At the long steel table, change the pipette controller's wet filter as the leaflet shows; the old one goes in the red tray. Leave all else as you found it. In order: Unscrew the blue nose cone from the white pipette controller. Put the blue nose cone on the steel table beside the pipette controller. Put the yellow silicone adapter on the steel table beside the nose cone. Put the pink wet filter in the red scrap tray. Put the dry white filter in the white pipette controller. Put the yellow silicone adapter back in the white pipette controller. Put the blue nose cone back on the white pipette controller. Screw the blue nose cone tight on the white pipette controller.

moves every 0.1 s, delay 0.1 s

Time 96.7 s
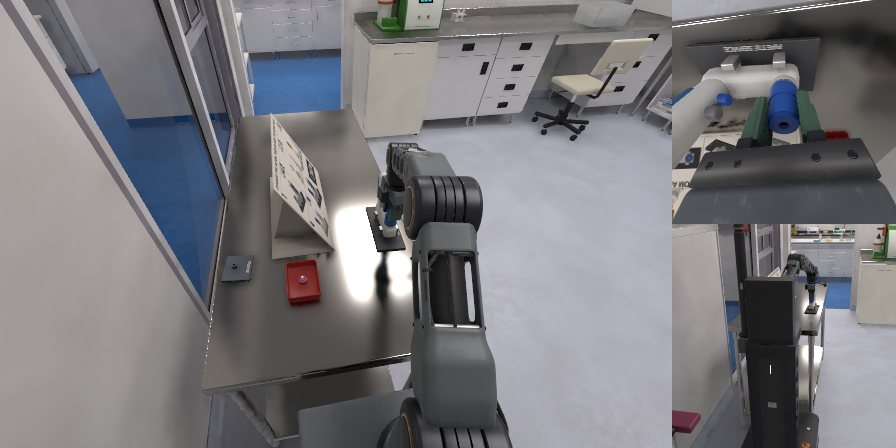C545 R541652413500600500516500401032e539573334 E490545

R500500500500553500500
R500500500500552499500
R500500500500552499500
R500500500500552500500
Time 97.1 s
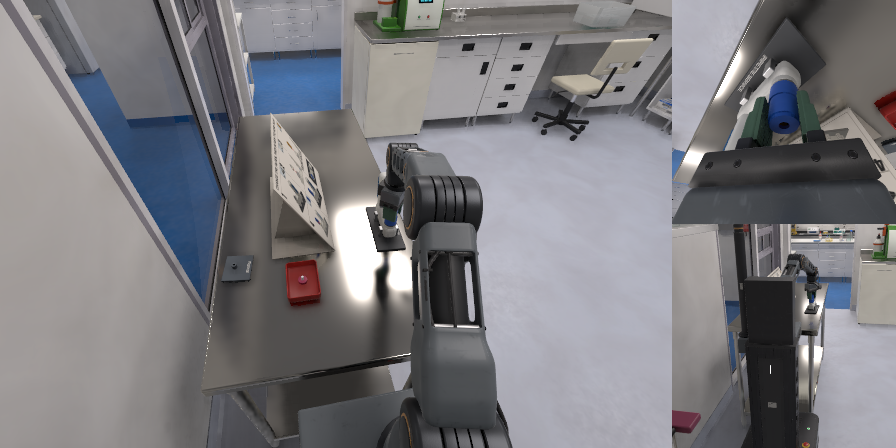C545 R541652413500600500442500419032e539573334 E490545

R500500500500552500500
R500500500500541499500
R500500500500520499500
hold
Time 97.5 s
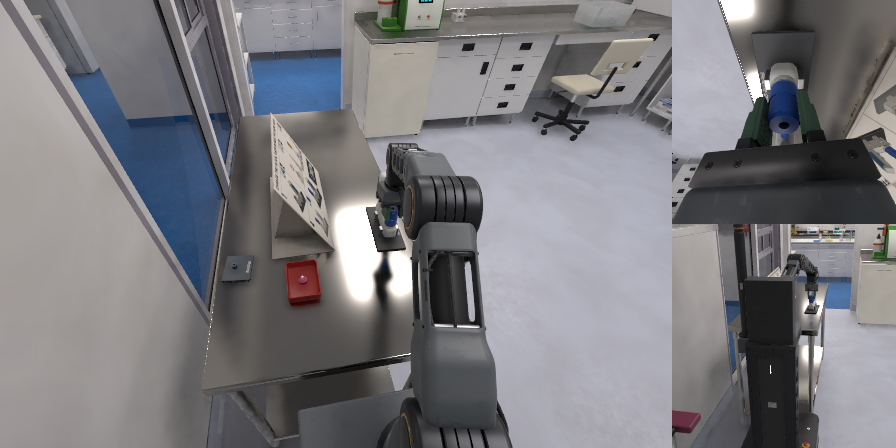C545 R541652413500600500403500477032e539573334 E490545

hold
R500499500500500500514
R500499500500500500510
hold
hold
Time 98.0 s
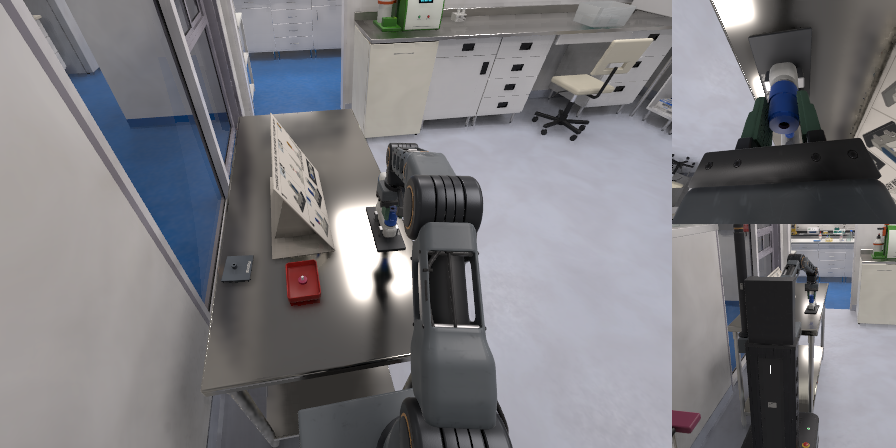C545 R541652413500600500402500481032e539573334 E490545

R500500500
hold
R500500500500496500500
R500500500500478500500
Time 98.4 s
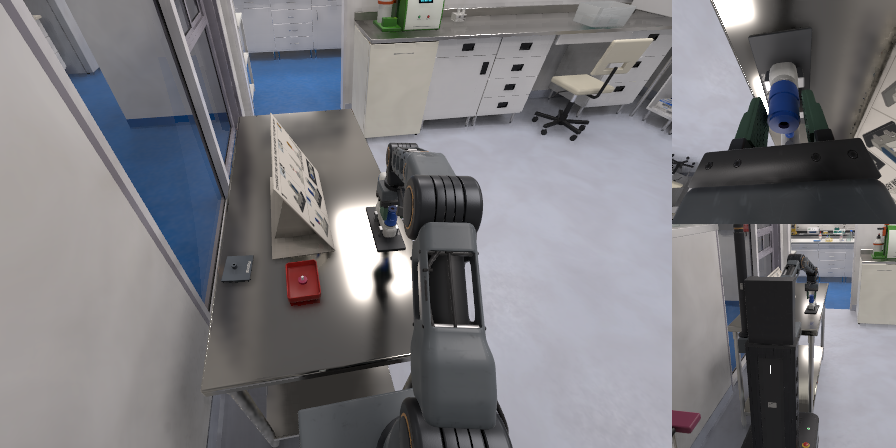C545 R541652413500600500402500481042e539573334 E490545

R500500500500459500500
R500500500500450500500
R500500500500448500500
R500500500500448500500
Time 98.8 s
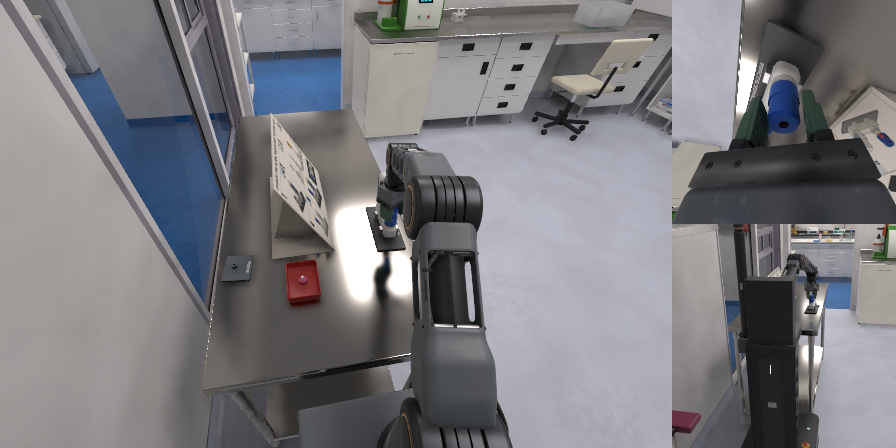C545 R541651413500600500430500429042e539573334 E490545

R500500500500448500500
R500500500500448500500
R500500500500447500500
R500500500500447500500
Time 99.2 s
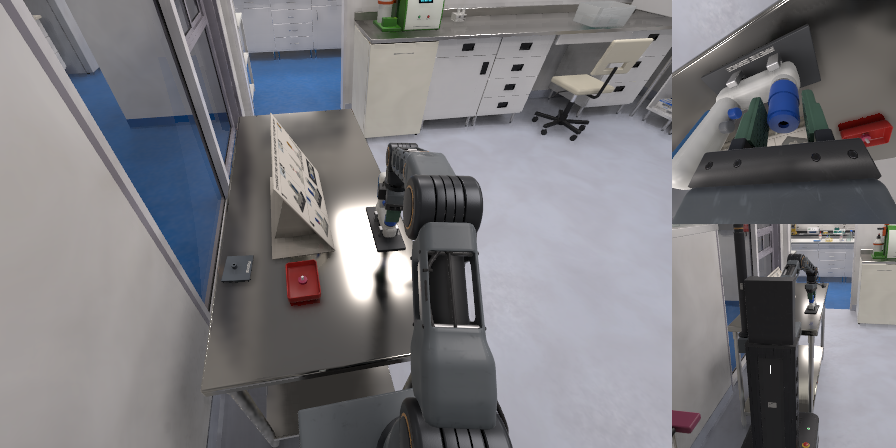C545 R541652413500600500501500400042e539573334 E490545

R500500500500448500500
R500500500500448500500
R500500500500448500500
R500500500500448500500
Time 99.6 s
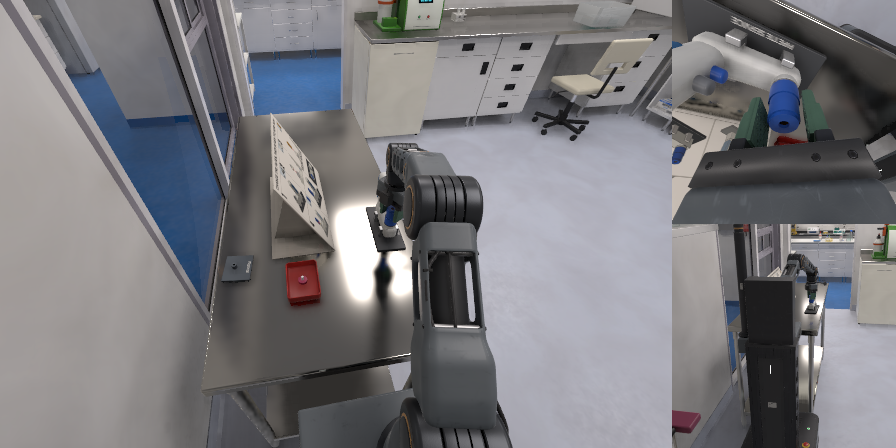C545 R541652413500600500571501430042e539573334 E490545

R500500500500448499500
R500500500499448499500
R500500500499448500500
R500500500500448500500
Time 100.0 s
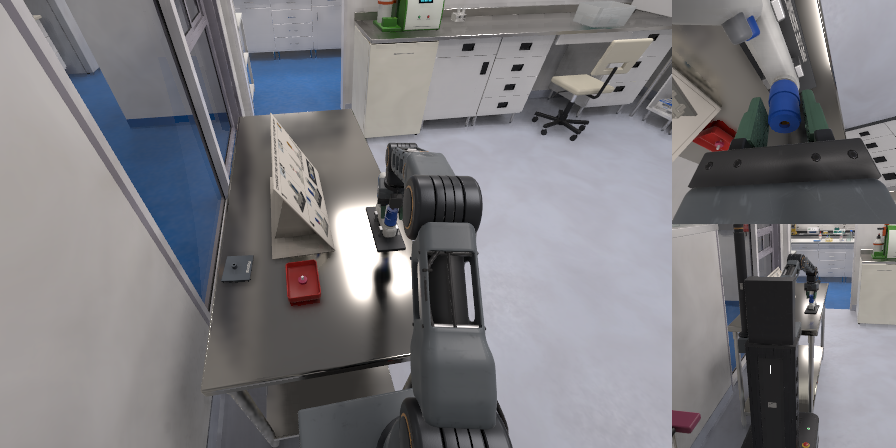C545 R541652413500600500600500501042e539573334 E490545

R500499500500448500500
R500499500500448500500
R500500500500448500500
R500500500500448500500
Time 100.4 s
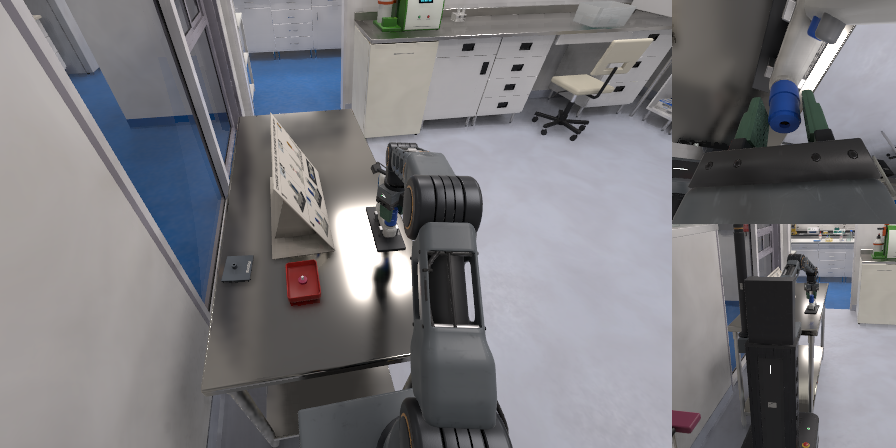C545 R541651413500600500571500571042e539573334 E490545

R500500500500448500500
R500500500499447500500
R500500500500447500500
R500500500500447500500
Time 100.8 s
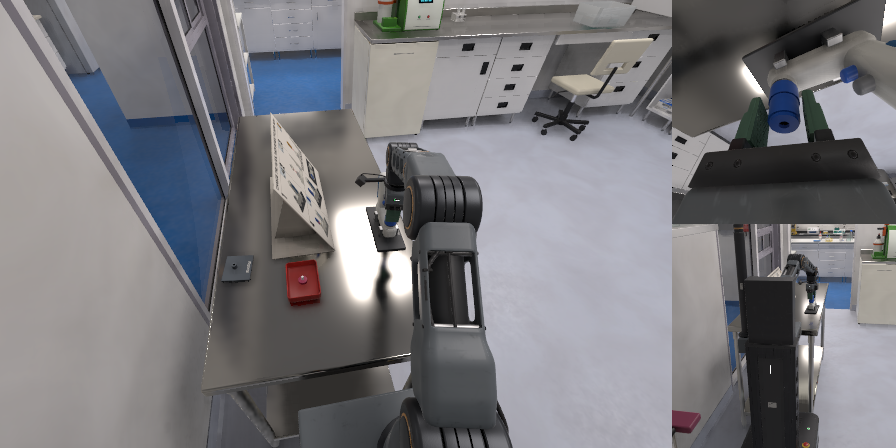C545 R541651413500600500500500600042e539573334 E490545

R500500499500448500500
R500500500500448500500
R500500500500451500500
R500500500500470500500
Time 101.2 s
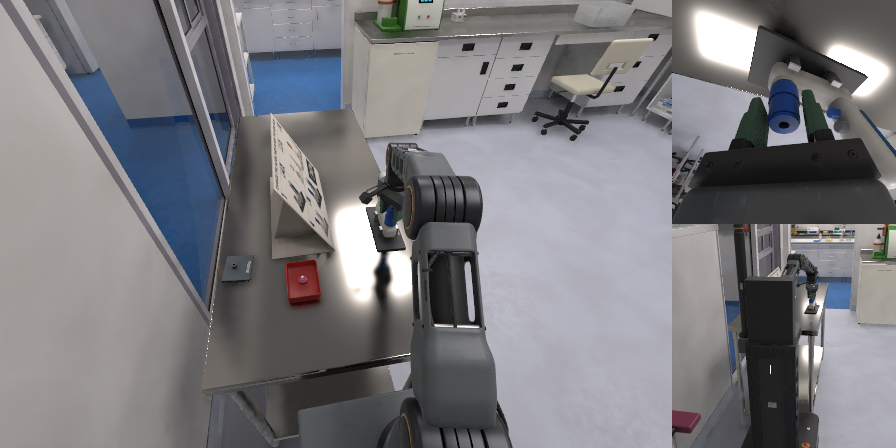C545 R541651413500600500430500571042e539573334 E490545

R500500500500489500500
hold
hold
R500500500500501500460
hold
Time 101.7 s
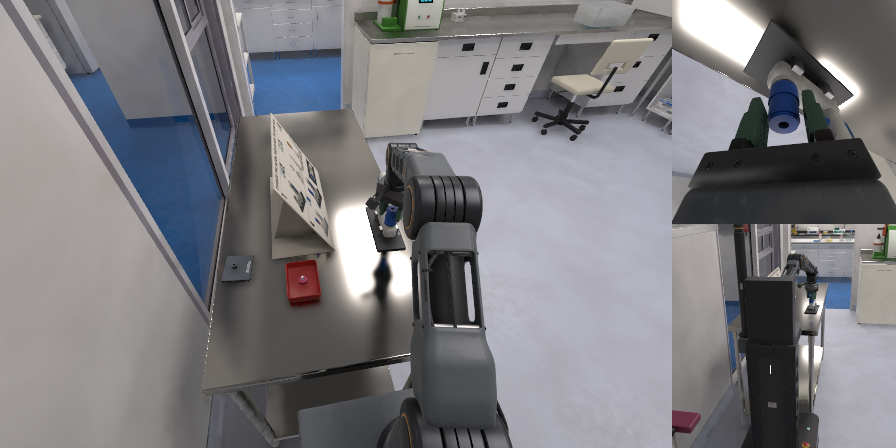C545 R541652413500600500418500557042e538573334 E490545

hold
hold
hold
hold
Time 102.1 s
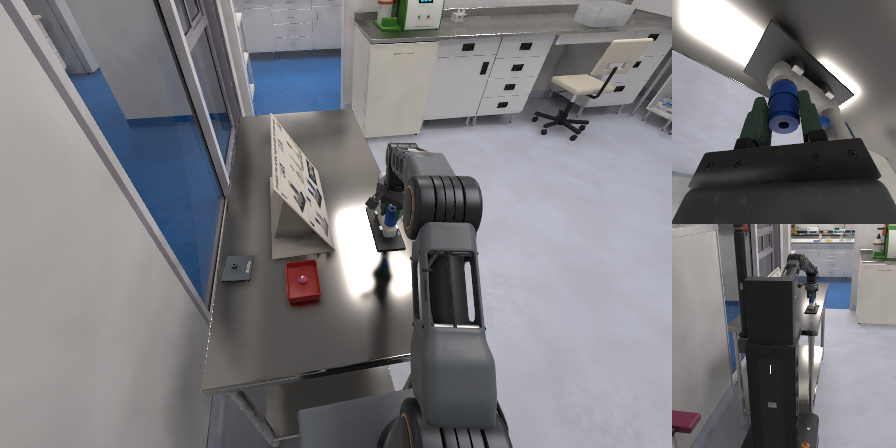C545 R541652413500600500418500558033e538573334 E490545

R500500500500503500500
R500500500500521500500
R500500500500541500500
R500500500500551500500
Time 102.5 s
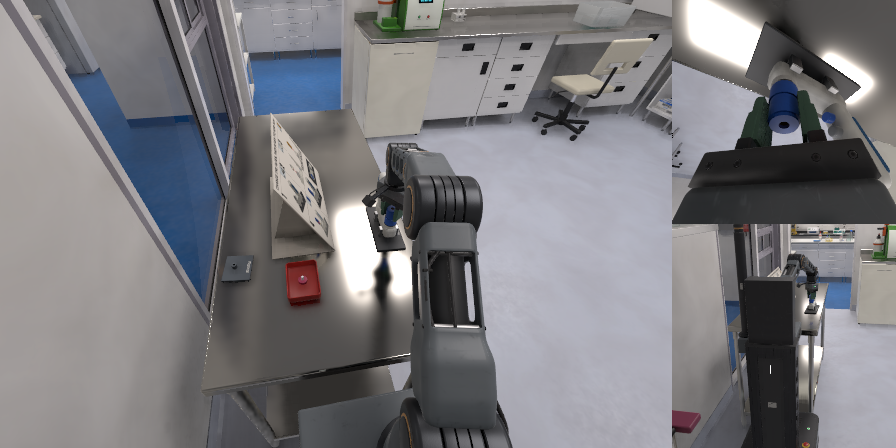C545 R541652413500600500432500574032e539573334 E490545

R500500501500552500500
R500500501500552500500
R500500501500553500500
R500500501500553500500
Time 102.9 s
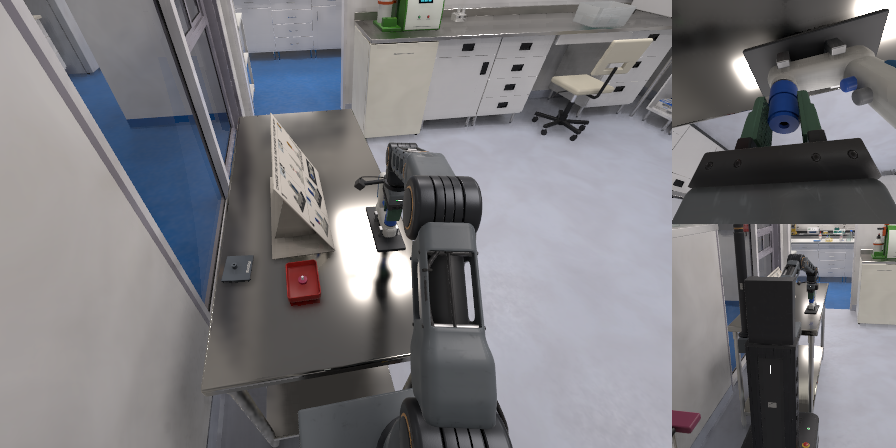C545 R541652413500600500504500600032e539573334 E490545

R500500501500552500500
R500500501500552500500
R500500501500552499500
R500500500500552499500
